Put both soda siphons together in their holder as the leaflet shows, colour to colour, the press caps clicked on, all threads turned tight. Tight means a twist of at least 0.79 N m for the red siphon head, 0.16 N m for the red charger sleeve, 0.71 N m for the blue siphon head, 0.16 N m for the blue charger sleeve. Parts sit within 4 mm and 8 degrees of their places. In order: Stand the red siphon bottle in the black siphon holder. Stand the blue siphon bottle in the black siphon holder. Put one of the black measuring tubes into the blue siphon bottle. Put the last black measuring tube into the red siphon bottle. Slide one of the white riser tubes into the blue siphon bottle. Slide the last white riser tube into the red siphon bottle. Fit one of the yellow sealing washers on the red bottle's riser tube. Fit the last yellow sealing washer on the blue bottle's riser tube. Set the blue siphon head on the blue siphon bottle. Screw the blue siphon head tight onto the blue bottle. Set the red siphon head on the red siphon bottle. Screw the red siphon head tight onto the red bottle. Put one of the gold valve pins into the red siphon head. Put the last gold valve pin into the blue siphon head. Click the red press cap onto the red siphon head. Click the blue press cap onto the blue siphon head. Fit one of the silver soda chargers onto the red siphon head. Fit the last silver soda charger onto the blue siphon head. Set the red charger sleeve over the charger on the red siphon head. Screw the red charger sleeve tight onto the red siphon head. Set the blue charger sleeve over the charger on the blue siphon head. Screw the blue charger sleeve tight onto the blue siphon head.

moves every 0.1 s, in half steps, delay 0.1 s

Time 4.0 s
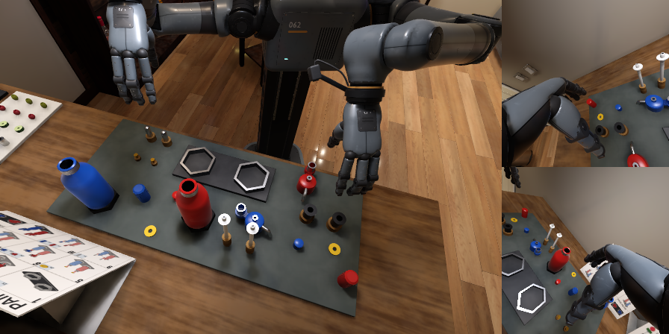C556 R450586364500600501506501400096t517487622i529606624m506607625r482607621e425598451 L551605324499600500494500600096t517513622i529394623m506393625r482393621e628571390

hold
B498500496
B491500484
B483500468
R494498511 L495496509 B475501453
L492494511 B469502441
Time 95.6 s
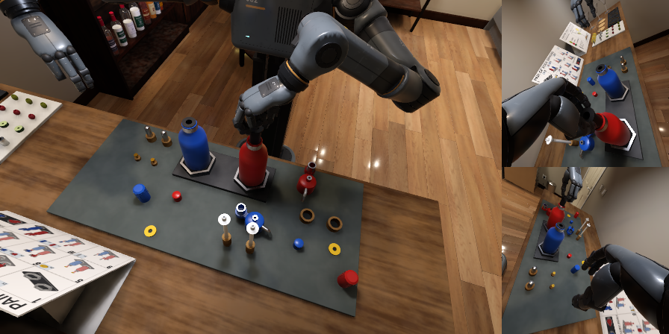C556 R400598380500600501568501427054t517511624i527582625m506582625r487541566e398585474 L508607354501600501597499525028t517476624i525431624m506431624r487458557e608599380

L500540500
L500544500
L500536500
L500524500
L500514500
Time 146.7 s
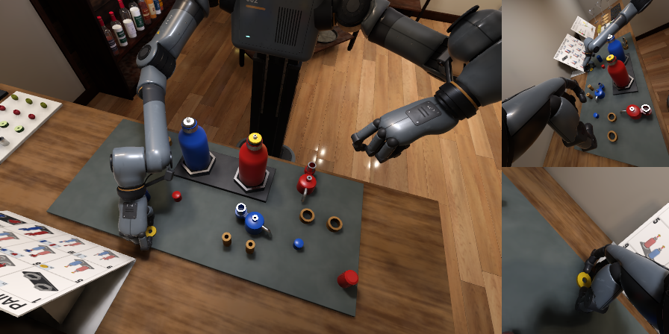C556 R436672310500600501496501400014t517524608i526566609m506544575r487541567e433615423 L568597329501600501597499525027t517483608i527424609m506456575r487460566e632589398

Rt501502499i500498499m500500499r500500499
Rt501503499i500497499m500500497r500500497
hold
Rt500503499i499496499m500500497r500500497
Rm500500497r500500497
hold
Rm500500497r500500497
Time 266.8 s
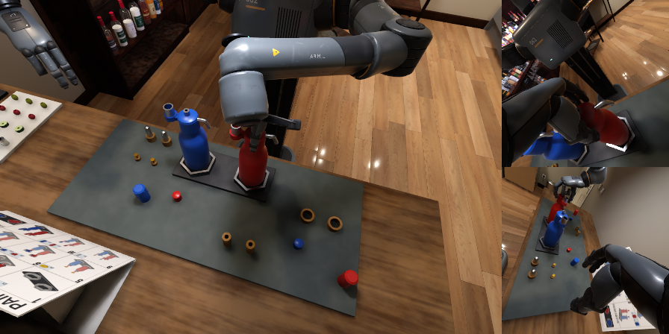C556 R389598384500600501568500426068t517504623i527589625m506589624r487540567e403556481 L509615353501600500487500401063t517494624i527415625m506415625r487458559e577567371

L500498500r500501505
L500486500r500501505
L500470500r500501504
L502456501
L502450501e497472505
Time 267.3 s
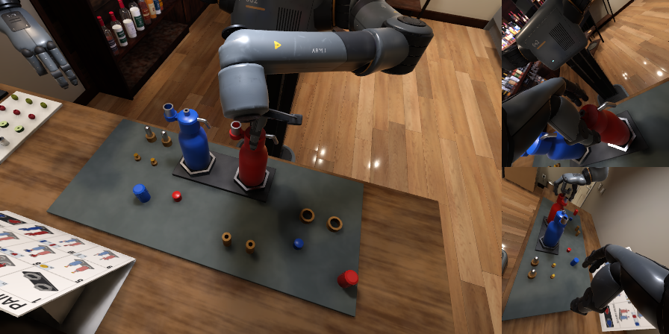C556 R389598384500600501568500426068t517504623i527589625m506589624r487540567e403556481 L509611353501600500487500401066t517495624i527412625m506412625r487459566e577566371

L500458500500494500500
L500472500500484500500
L500486500500462500500
L500494500500438500500
L502498501500418500500e571490512
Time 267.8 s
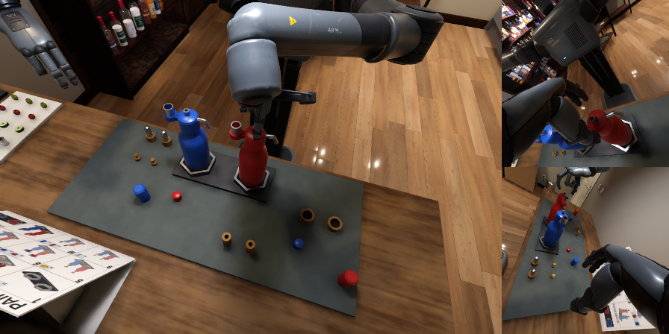C556 R388598384500600501568500426068t517504623i527589625m506589624r487540567e403555481 L508603353501600500514500401066t517495624i527412625m506412625r487460566e582561372

L502498501500404500500
L501498503499398502500e591478529
L501500503499396502500
L499498502499396502500e582466545
L499500502501398503500
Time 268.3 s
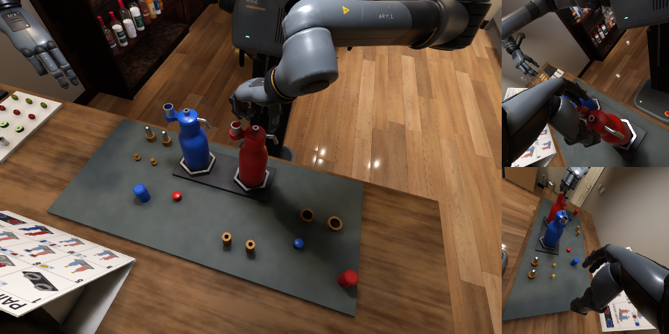C556 R389598384500600501568500426068t517504623i527589625m506589624r487540567e403556481 L508603353502600500584498445066t517495624i527412625m506412625r487460566e600556378

L499498502501402503500
L499500502499408502500e540458544
L498498499499412502500
L497498501499412502500
L497500501499412502500
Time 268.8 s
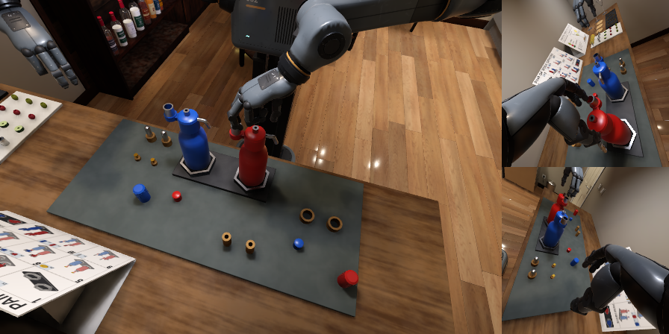C556 R389598384500600501568500426068t517504623i527589625m506589624r487540567e403555481 L508602353502600501595498531066t517495624i527412625m506412625r487460566e614546389

L497500501497410501500e487476507
L498500499498410499500
L498500499498412499500
L498500499498418499500e449472486
L500500500498434499500
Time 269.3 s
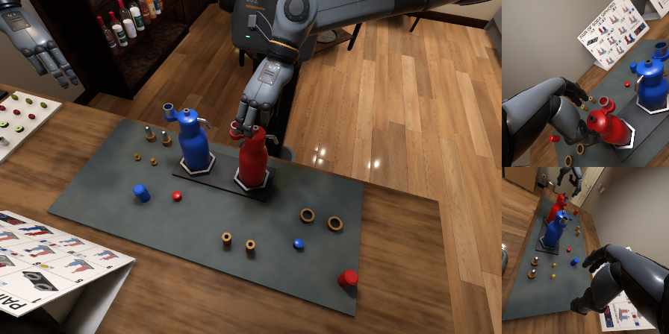C556 R389598384500600501568500426068t517504623i527589625m506589624r487540567e403555481 L508602353500600502541498591066t517495624i527412625m506412625r487460566e609540390

L500498500498452499500
L501500498498472499500
hold
L502500501
hold
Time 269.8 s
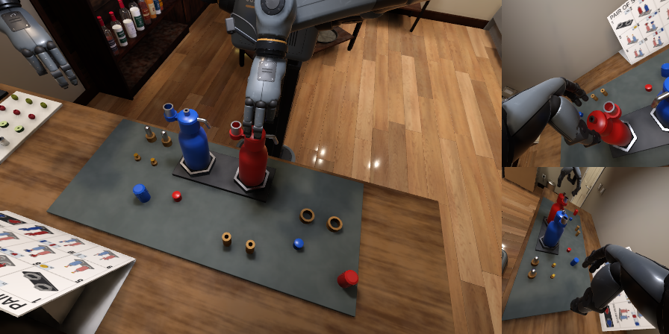C556 R389598384500600501568500426068t517504623i527589625m506589624r487540567e403555481 L508602353500600501512499599066t517495624i527412625m506412625r487460566e600536388

hold
hold
L500520500
L502538501
L503546499
L503546499e494510490
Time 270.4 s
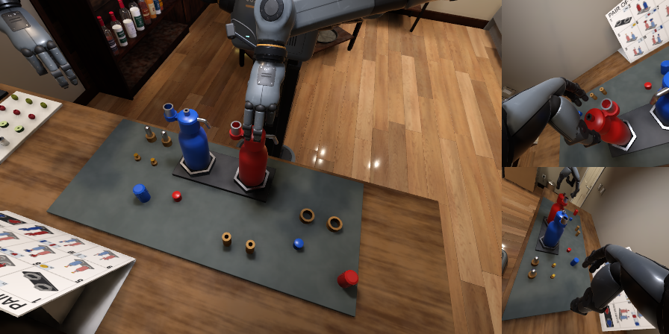C556 R389598384500600501568500426068t517504623i527589625m506589624r487540567e403555481 L508607353501600500512499599066t517495624i527412625m506412625r487460566e599539386

L502538501
L501528503t500497500i500503500m500503500
L499516502t500495500i499506500m500505500
L500506500m500505500
Lt499496500i499505500m500505500
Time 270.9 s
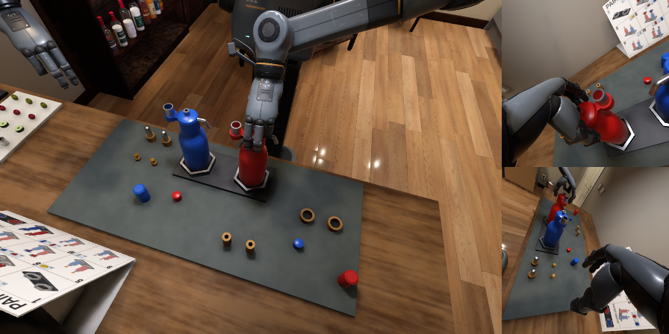C556 R389598384500600501568500426068t517504623i527589625m506589624r487540567e403555481 L508615353501600500512499599062t517493624i527415625m506415625r487460566e598540384

Lt499496500i500505500m500505500
Lt500496500i500505500m500505500
Lt500496500i500505500m500505500
Lt500496500i500499500m500501500
Li500502500m500503499
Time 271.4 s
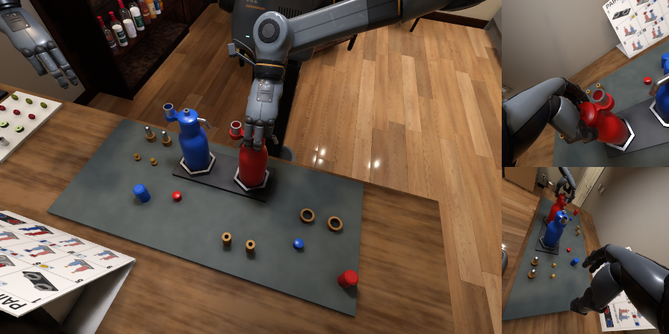C556 R389598384500600501568500426068t517504623i527589625m506589624r487540567e403555481 L508615353501600500512500599049t517487624i526422625m506422625r487460566e598540384

Lt501484498i499508499m500508498r500500498
Lt502474495i499514498m500514496r500500497
Lt502471493i499515497m500515495
Lt503470493i499517497m500517495r500500497
Lr500500497
L500500500500504500500
L500500500500518500500r500500497
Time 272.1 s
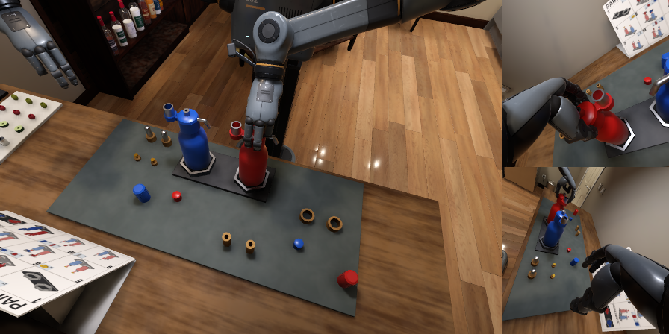C556 R389598384500600501568500426068t517504623i527589625m506589624r487540567e403555481 L508615353501600500512499599045t517485624i526423625m506423624r487460561e598540384

L501500503500536500500
L501500503500560500500
L501502503500578500500t501470493m500516496r500499498e555516521
L501502503500586500500
L499500502500588500500
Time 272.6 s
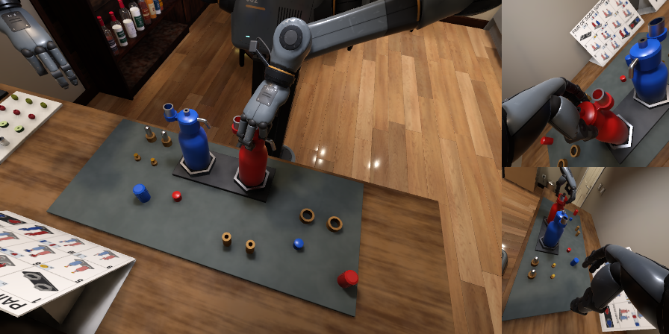C556 R389598384500600501568500426068t517504623i527589625m506589624r487540567e403555481 L508615353501600500558499581045t517485624i526423625m506423624r487459558e608543387

L500500500502584501500r500499499
L500500500502578501500
L500502500500574500500
L500502500498576499500e498548474
L501500503500582500500e493572462
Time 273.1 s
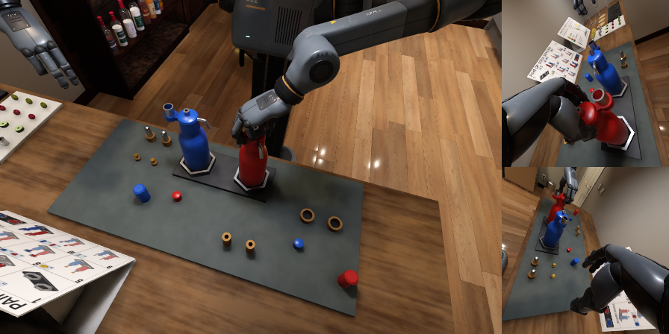C556 R389598384500600501568500426068t517504623i527589625m506589624r487540567e403555481 L508616353502600500599498512045t517485624i526423625m506423625r487458557e612550387

L502500501502588501500
L502500501500596500500
L501500503500600500500
L499500502501600498500
L501500503501600498500e414522465
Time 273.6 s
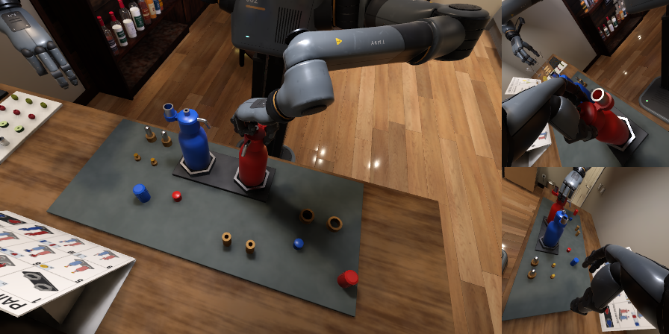C556 R389598384500600501568500426068t517504623i527589625m506589624r487540567e403555481 L508616353500600500579500439045t517485624i526423625m506423625r487458557e604562378

L502500501499600497500
L502500501499594497500e416512479
L502500501499584497500e424498488
L502500501499568497500
L502500501499554497500
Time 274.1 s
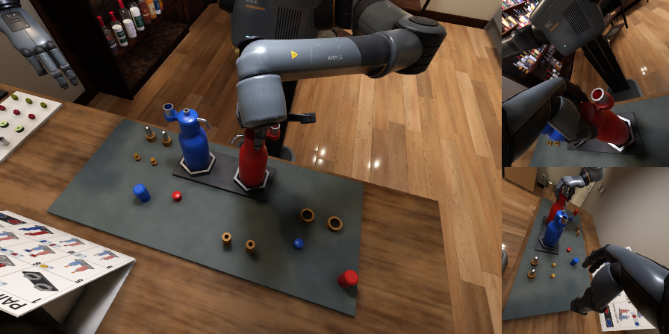C556 R389598384500600501568500426068t517504623i527589625m506589624r487540567e403556481 L509615353500600501502501400045t517485624i526423625m506424625r487458557e580566371

L502500501499534497500
hold
L502500501498504499500
hold
Lt501472493i499515497m500514496r500499499
